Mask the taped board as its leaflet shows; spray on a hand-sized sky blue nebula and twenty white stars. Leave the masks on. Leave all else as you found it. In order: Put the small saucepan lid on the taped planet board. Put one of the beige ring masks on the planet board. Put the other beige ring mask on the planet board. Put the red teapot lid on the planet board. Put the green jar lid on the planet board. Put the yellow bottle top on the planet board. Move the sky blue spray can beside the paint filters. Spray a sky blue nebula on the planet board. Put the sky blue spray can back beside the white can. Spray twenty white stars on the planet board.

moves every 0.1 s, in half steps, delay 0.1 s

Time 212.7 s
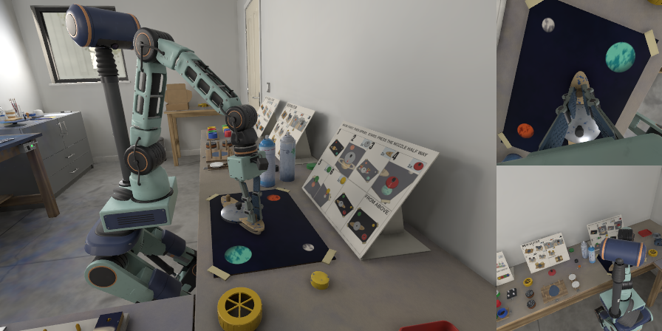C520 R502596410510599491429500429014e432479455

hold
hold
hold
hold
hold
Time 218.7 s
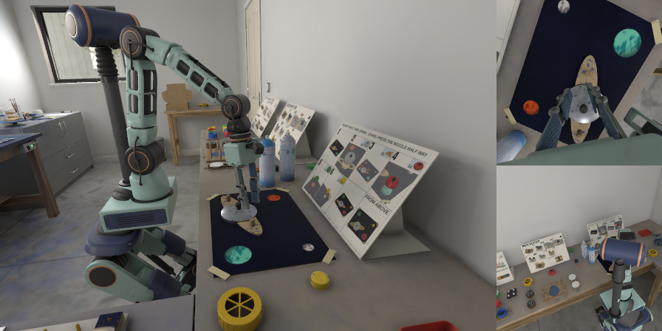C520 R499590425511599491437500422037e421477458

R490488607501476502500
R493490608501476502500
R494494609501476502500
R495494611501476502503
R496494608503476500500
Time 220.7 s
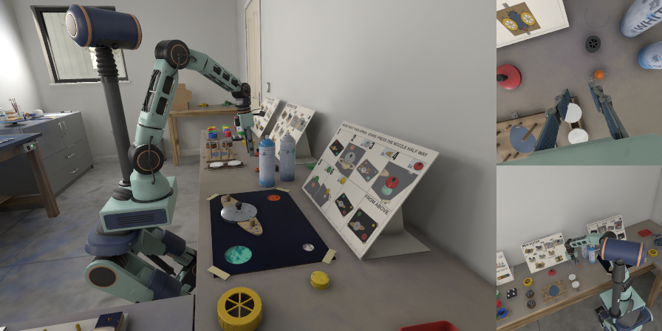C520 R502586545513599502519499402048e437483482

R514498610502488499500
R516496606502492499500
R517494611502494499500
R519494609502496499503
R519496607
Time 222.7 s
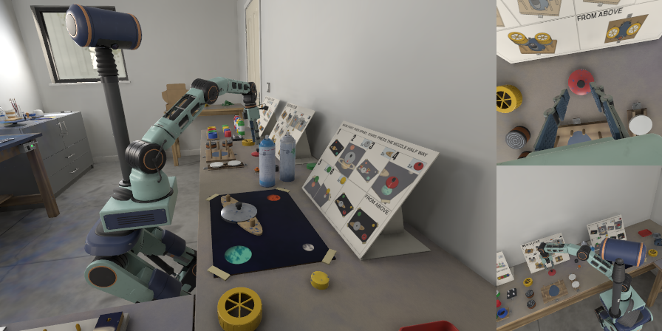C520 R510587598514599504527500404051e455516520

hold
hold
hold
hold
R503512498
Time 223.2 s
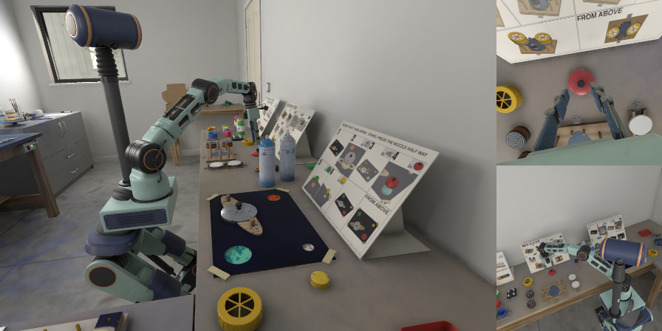C520 R510587598514599504527500404051e455516520

R506524498
R510540497
R509550496
R505544497
R502528499
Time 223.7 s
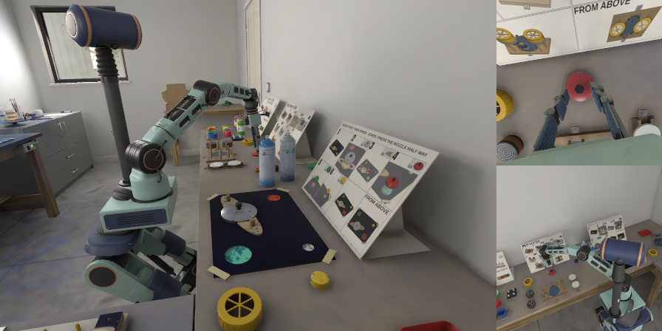C520 R512596597513599504528500404051e456517520

R500514500
R502504499
hold
R500498500500500500461
hold
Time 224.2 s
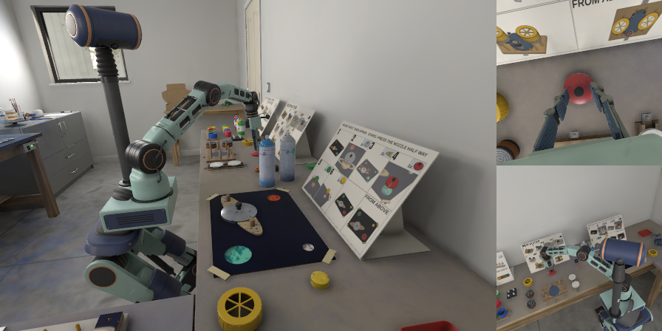C520 R512599597514599504528500404050e457518520

hold
hold
hold
hold
hold
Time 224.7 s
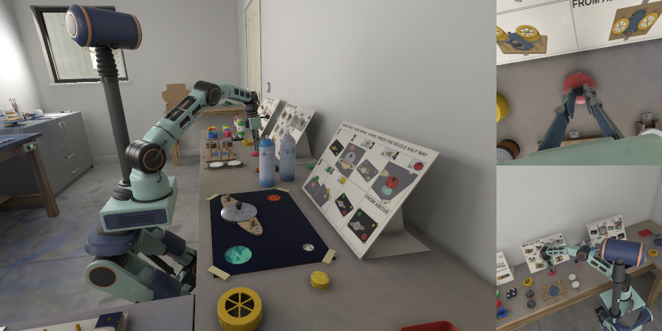C520 R512599597514599504528500404020e457518520

hold
hold
hold
hold
hold
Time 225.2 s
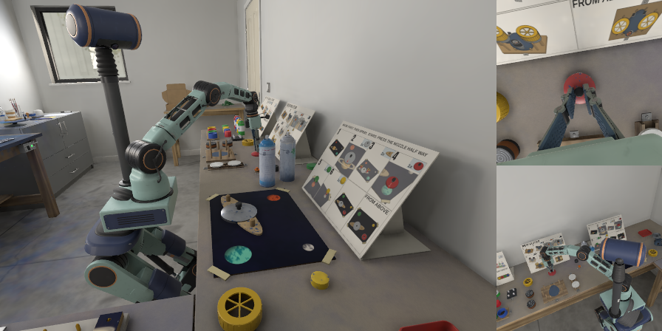C520 R512599597514599504528500404020e457518520

hold
hold
hold
hold
hold
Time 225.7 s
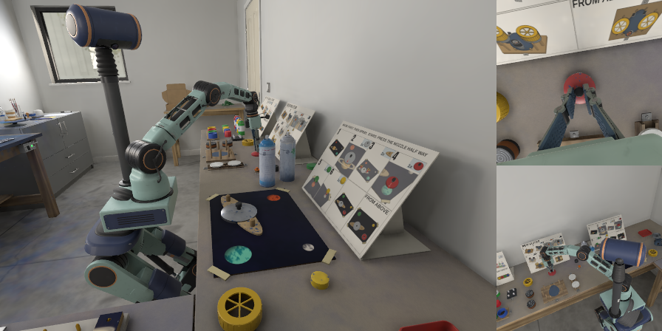C520 R512599597514599504528500404020e457518520

hold
hold
hold
hold
hold
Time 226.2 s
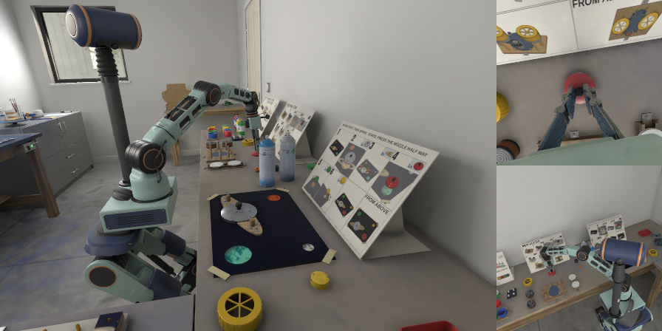C520 R512599597514599504528500404020e457518520

hold
hold
hold
hold
hold
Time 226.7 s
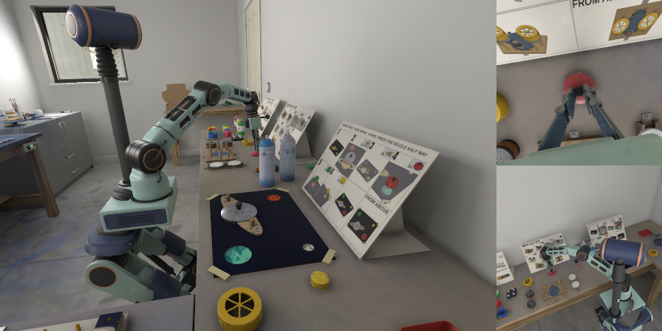C520 R512599597514599504528500404020e457518520

hold
hold
hold
hold
hold
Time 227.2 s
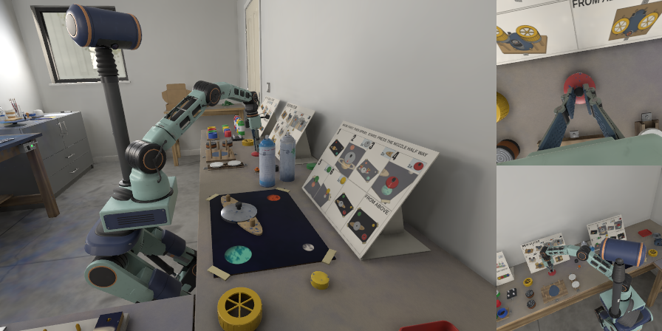C520 R512599597514599504528500404020e457518520

hold
Re489498508
R500498500
R501486502
R501468494
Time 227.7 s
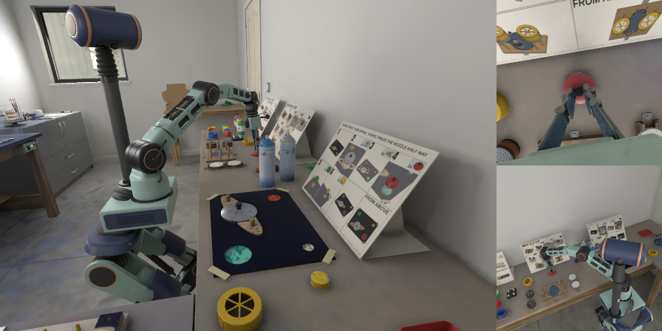C520 R512598597513599504528500404020e455517521

R495446476500496500500
R491440453500490500500
R487456423501484502500
R482480402500482503500
R481494393498482501500
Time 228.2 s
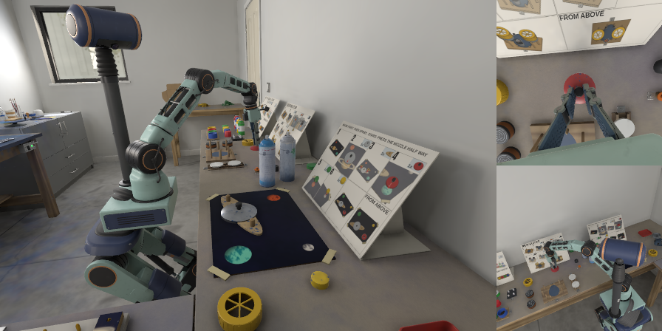C520 R510587584513599506536501407020e452505511

R480498392498482501500
R478498393498482501500
R479498395498484501500
R479498390498486501500
R480498392498488501500
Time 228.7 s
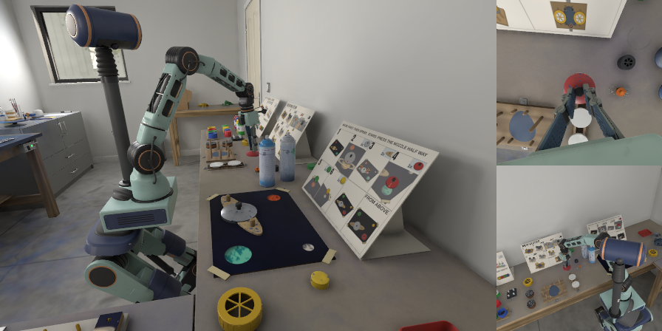C520 R504586555513599508551500414020e443487489

R480498392498490501500
R478496393498492501500
R478496393498492501500
R478496393498494501500
R478496393498496501500
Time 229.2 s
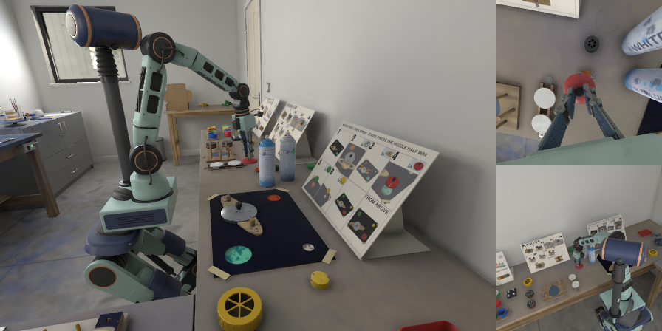C520 R499586529512599509558500419020e428479473

R478494393
R479494395
R479496395
R481496393498498501500
R483496392
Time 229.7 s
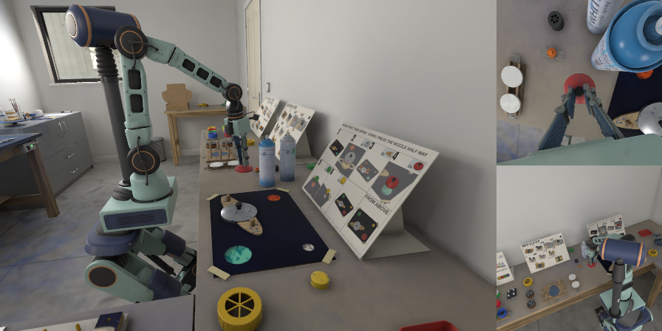C520 R493584496512599509560501420020e412476464

R484496391
R485498393
R488498393497498500500
R489498390498496501500
R493498393
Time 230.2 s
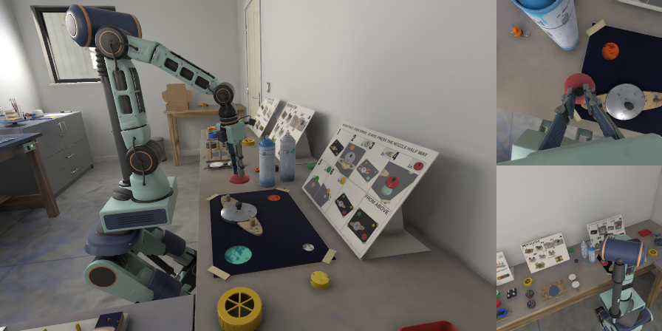C520 R488583466512599510561501421020e402476461

R494500391497498500500
R496502390497496500500
R497502389497496500500
R501502391498496501500
R503502390497496500500
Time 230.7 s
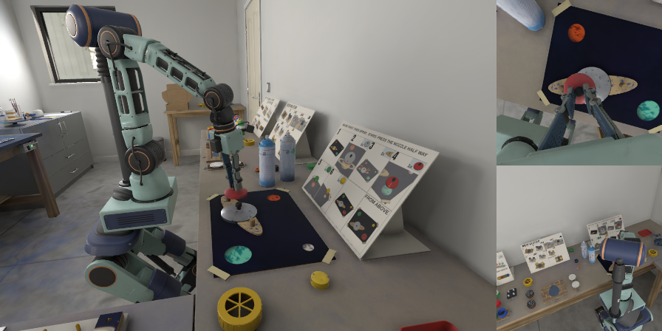C520 R487584436511599510564501423020e405476459

R503504390497496500500
R506504391497494500500
R509504391497494500500
R509506391497494500500
R510506390497494500500
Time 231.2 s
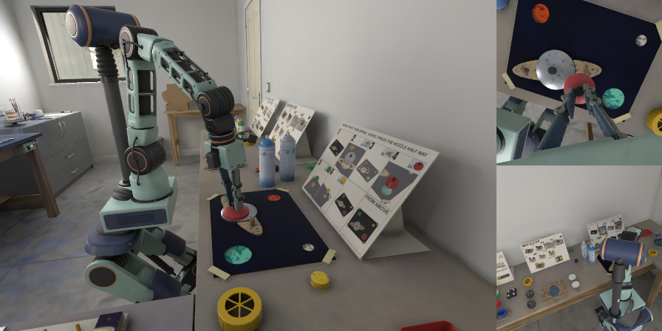C520 R488585406510599510568501427020e421477455

R510512397497494500500
R510526410499494498500
R508538428499496498500
R505538462
R502528489
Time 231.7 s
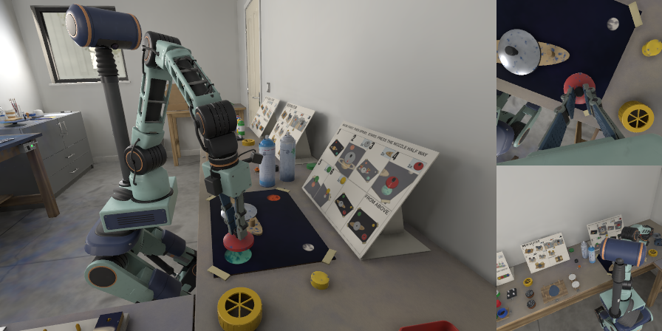C520 R490591382509599511572501430020e440484443

R502514499
R500502500
hold
hold
hold
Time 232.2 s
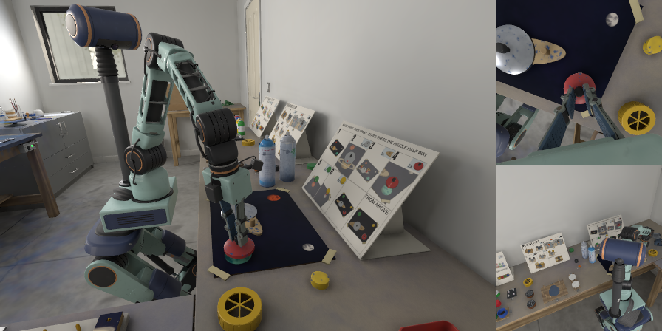C520 R490594382510599510572500430020e442485442

hold
hold
hold
hold
hold
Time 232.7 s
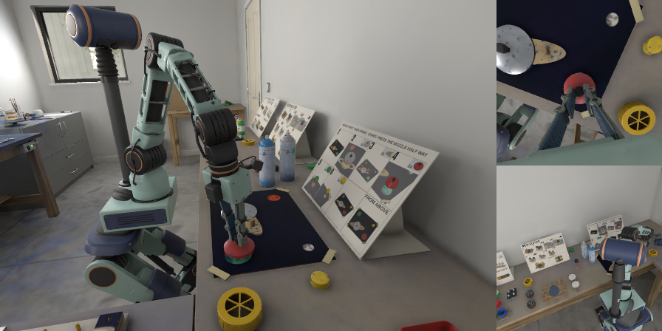C520 R490594382510599510572500430020e442485442

hold
hold
hold
hold
hold
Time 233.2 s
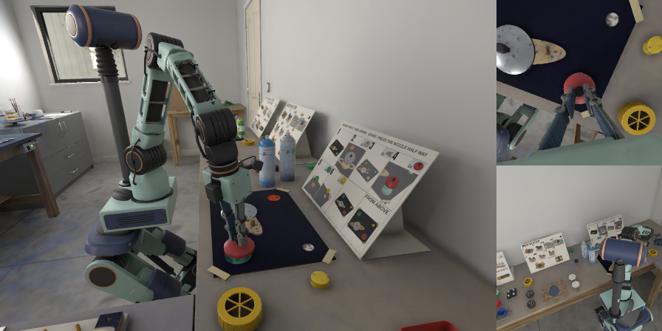C520 R490594382510599510572500430020e442485442

hold
hold
hold
hold
R496508498
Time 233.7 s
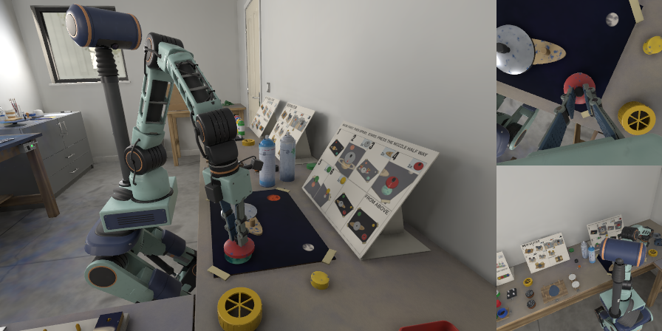C520 R490594382510599510572500430020e442485442

R495516496
R495520496
R496518498500500500519
R500510500
hold
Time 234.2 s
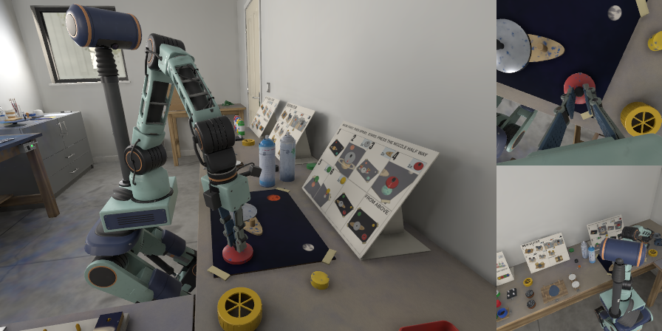C520 R489598381510599510572500430024e443486440

R500500500
hold
hold
hold
hold
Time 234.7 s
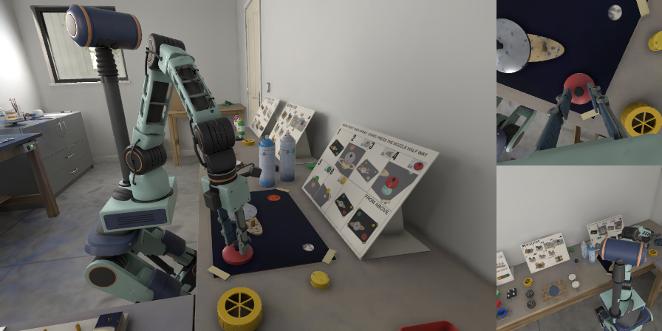C520 R489598381510599510572500430039e443486440

hold
hold
hold
hold
hold
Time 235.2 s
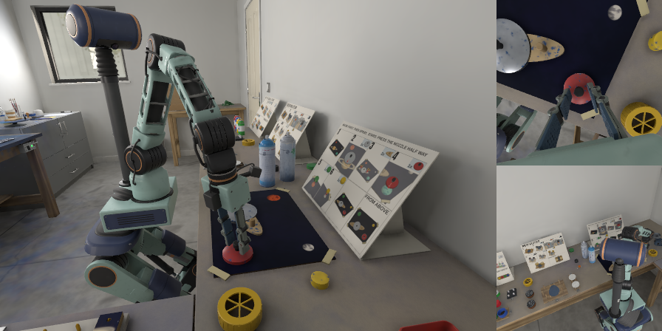C520 R489598381510599510572500430039e443486440

hold
hold
hold
hold
hold
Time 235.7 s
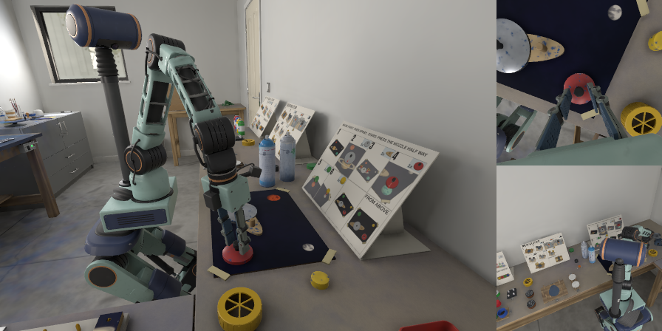C520 R489598381510599510572500430039e443486440

hold
hold
hold
hold
hold
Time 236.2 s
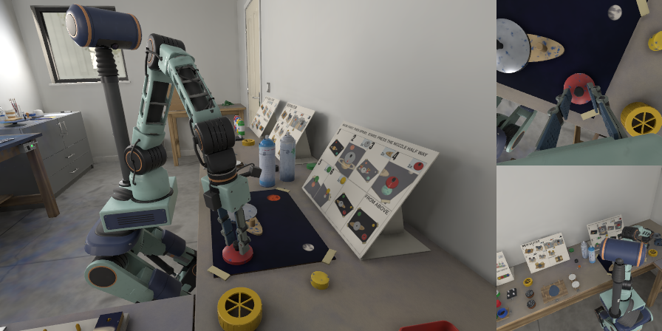C520 R489598381510599510572500430039e443486440

hold
hold
hold
hold
hold
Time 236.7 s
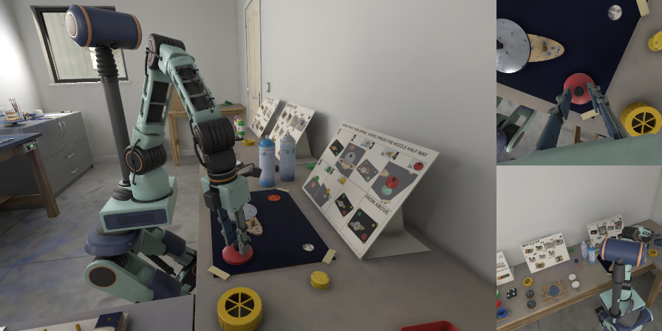C520 R489598381510599510572500430039e443486440

hold
hold
hold
hold
hold
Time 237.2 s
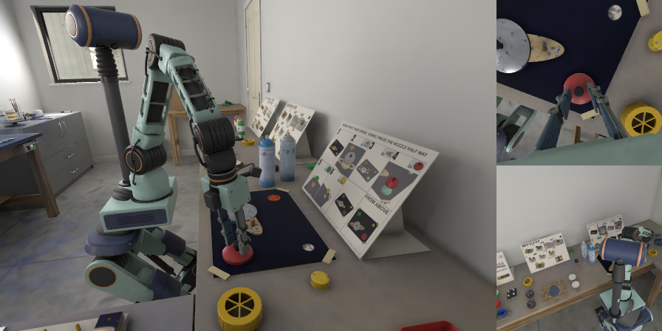C520 R489598381510599510572500430039e443486440

hold
hold
hold
hold
hold
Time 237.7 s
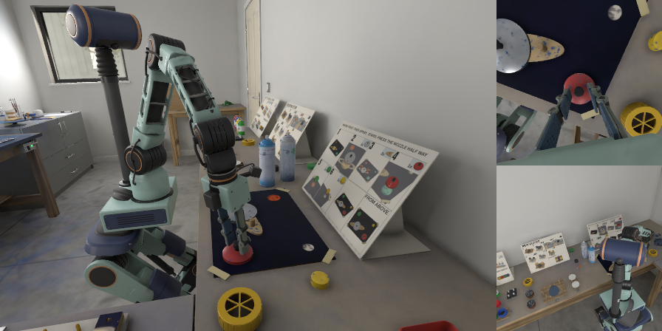C520 R489598381510599510572500430039e443486440

hold
hold
hold
R501488502
R503472505
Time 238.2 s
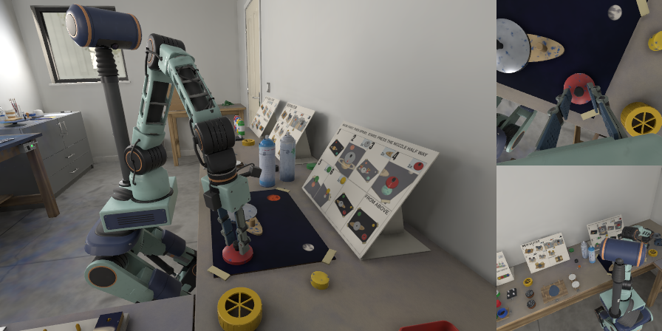C520 R489598381510599510572500430039e443486440

R510448517498500501500
R517434534500502503505
R529434558500506503500
R539442573498506504508
R544446586498504504500
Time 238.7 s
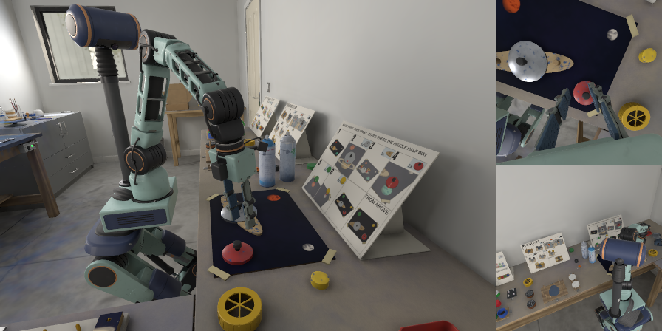C520 R494583391509599509570500428046e437482447

R545452588500504503503
R545458588
R546460590
R548462591504496499503
R546464590504494499505
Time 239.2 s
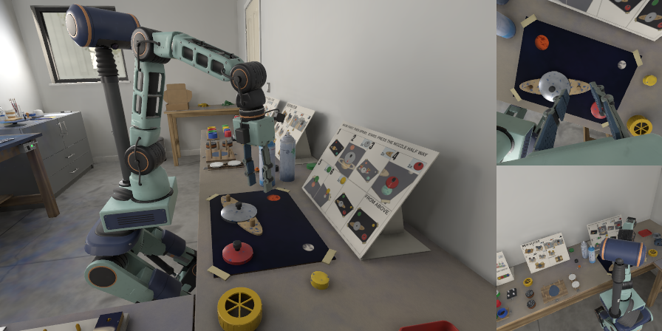C520 R507570415508599507568500427053e430479455

R549468593505492497500
R547470594505492497503
R548472591505490497500
R549474593507488495500
R548474596507488495500
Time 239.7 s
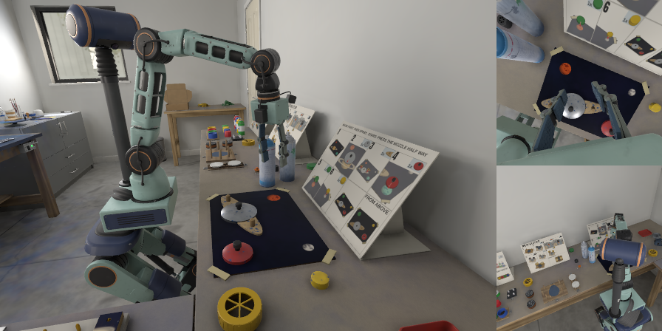C520 R520562440509599511574501433060e430479459

R548474596507488495505
R550474595507488495500
R548476591507488495500
R549474593507488495500
R550474595507490495504
